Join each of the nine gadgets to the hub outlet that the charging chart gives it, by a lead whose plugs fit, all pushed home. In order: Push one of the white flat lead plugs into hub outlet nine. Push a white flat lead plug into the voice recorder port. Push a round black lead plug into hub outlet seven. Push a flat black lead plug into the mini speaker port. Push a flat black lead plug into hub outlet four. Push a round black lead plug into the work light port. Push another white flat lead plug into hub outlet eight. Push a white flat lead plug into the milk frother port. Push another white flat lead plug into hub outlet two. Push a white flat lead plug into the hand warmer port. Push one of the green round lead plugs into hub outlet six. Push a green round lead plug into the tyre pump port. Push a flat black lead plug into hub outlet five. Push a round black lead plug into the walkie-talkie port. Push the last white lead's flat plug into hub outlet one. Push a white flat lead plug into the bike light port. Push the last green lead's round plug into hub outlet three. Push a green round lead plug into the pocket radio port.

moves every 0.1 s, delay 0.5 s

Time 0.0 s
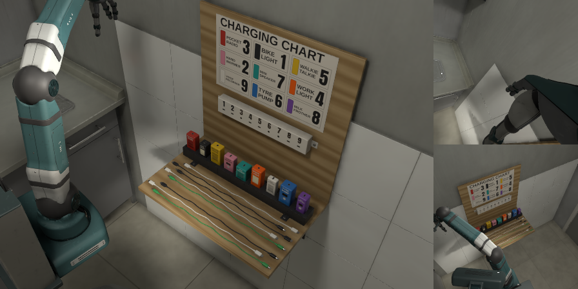C543 R411664572500600500521500598096t515488623i521606624m504606625e392649464

hold
R500498500
R500494500e500494500
R500489500e500488499
R500484499e500482499
R500479499e500480500
R500474500e501479502
R501473500e501479503
R501477500e500479501
R500479500e500479500
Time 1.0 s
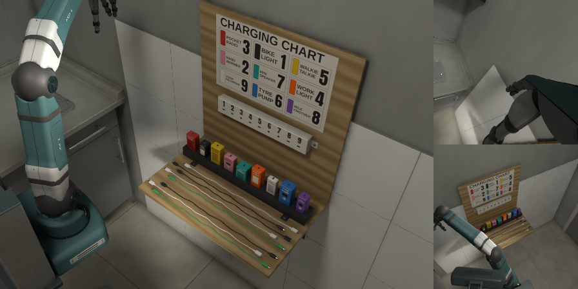C543 R410660572500600500521500598096t515488623i521606624m504606625e392647464

R500479500e500479500
R500478500e500479500
R500480500e500479499
R500480500e500479500
R500478500e500479500
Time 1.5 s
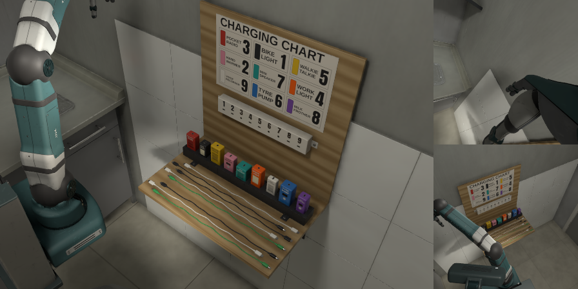C543 R411648572500600500521500598096t515488623i521606624m504606625e392636465

R500478500e500479500
R500480500e500479499
R500479500e500479500
R500479500e500479499
R500480500e500479499
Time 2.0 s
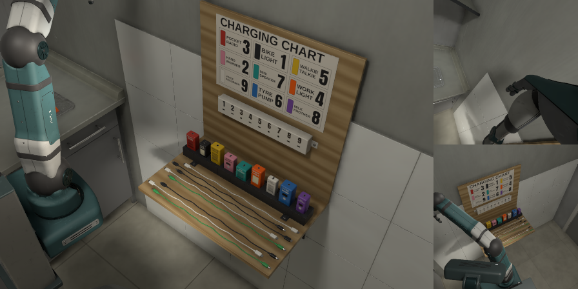C543 R411636572500600500521500598096t515488623i521606624m504606625e392625465

R500479499e500479499
R500479499e500479499
R501480500e500479499
R501483500e500479498
R500488500e499481497
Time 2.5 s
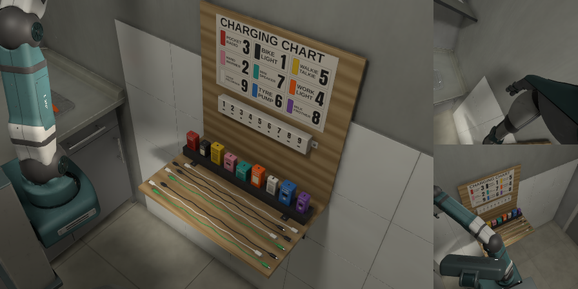C543 R410625572500600500521500598096t515488623i521606624m504606625e392613465

R500493500e500489498
hold
hold
R504507492498499499500t500505501i500495501m500494500
R508515481495497497500t500512501i500488501m500488500
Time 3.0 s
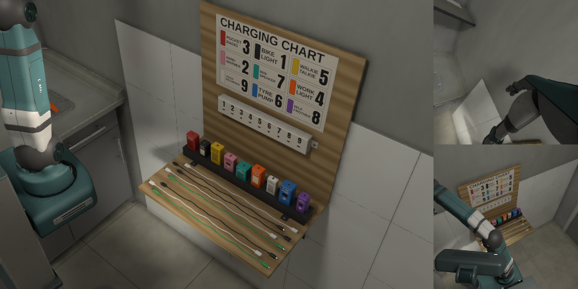C543 R411615572500600500521500598096t515488623i521606624m504606625e392602465

R513524469492495495500t500512501i500486501m500488500
R517530462490494495500t500512500i500489500m500488500
R519534459489494495500t500508500m500493500
R519535458489493495500t500510500i500495500
R520535457489493496500t500505500m500496500
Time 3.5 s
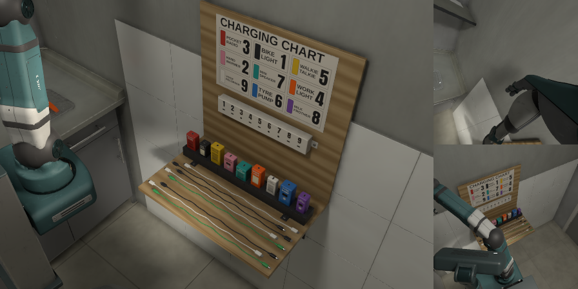C543 R412616570501600498520502598096t515491624i521602625m504603625e392599463

R520535457488494497500t500511500i500493500m500496500
R521535458488495498500t501525497i500484499m500490499
R521535458489495499500t500505500i500497500m500498500
R521535458489495499500t500491500i500505500
R521535457489496500500
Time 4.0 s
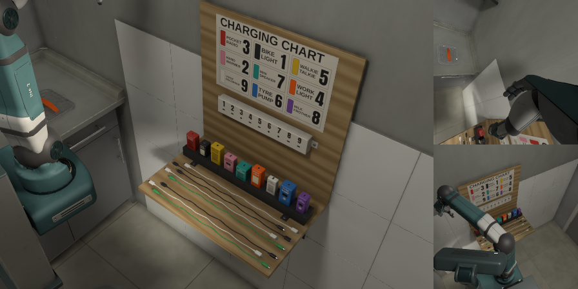C543 R420633549511598481509518598065t515508624i521587626m504589625e389598449

R522535457489497501500
R523535457490497502500
R523535457490497502500
R522535457491498503500t500499500
R522535457491500504500
